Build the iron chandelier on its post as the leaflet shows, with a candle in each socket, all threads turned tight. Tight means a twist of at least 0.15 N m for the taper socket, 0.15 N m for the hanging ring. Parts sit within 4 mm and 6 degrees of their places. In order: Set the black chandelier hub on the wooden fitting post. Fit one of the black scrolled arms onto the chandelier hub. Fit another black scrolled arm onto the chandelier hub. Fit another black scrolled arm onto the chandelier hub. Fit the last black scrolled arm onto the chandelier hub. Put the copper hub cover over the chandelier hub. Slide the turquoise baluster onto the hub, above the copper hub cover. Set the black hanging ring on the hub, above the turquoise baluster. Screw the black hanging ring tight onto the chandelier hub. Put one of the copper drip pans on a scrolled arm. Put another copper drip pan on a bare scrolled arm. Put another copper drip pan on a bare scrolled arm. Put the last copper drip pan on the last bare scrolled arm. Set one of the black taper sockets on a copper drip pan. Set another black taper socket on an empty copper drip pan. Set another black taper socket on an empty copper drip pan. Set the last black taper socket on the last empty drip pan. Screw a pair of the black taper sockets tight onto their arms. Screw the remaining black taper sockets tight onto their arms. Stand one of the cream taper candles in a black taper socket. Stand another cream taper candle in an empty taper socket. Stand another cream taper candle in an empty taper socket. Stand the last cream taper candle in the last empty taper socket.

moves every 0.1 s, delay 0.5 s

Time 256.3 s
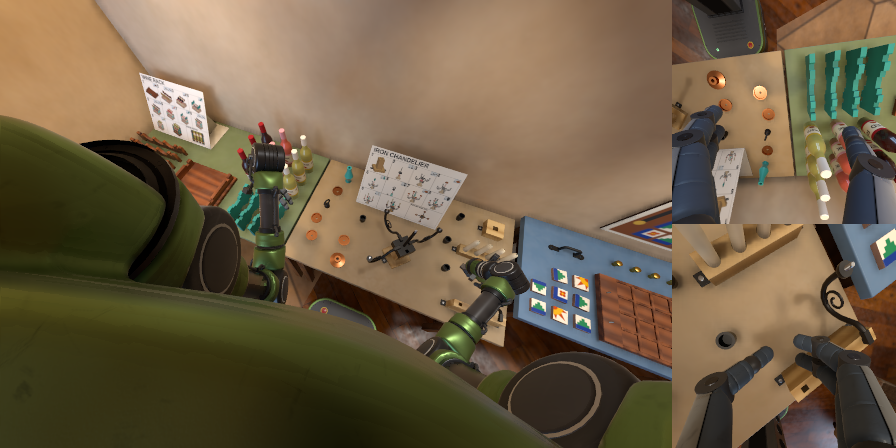C565 R640724289534594498566475429022t500480645i512519646m488519646e564655228 L443672357503600498417504556126t500575645i512426647m488426647e454656271

R519506495
hold
hold
hold
R499499499500500500500
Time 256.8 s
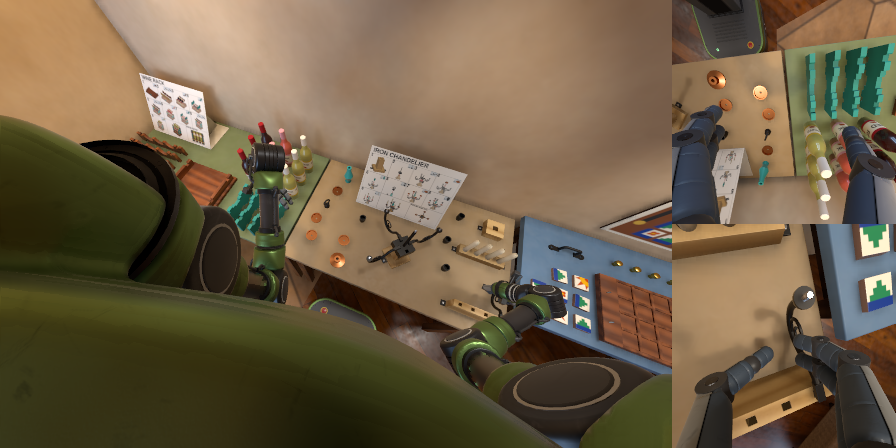C565 R662733277531595506583475451022t500480645i512519647m488519646e583651234 L443672357503600498417504556126t500575645i512426647m488426647e454656271

hold
hold
hold
hold
hold
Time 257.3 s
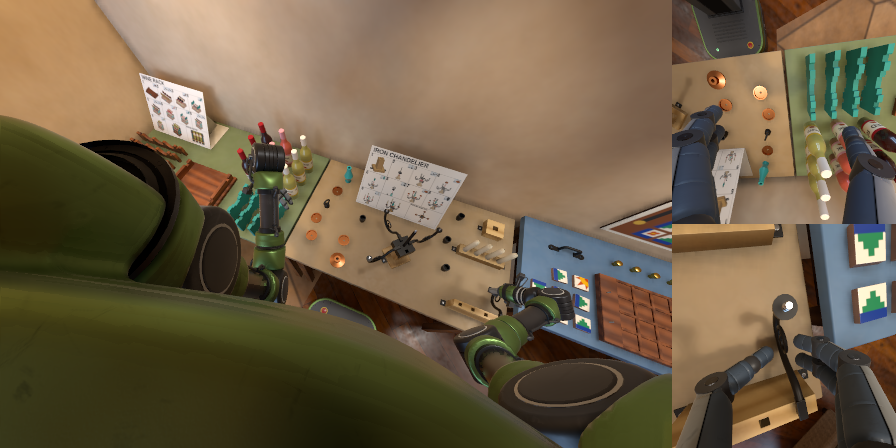C565 R665734276532595506585475453022t500480645i512519647m488519646e586650235 L443672357503600498417504556126t500575645i512426647m488426647e454656271

hold
R498499499
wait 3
R501509500
R502519500
R504527500
R504529500
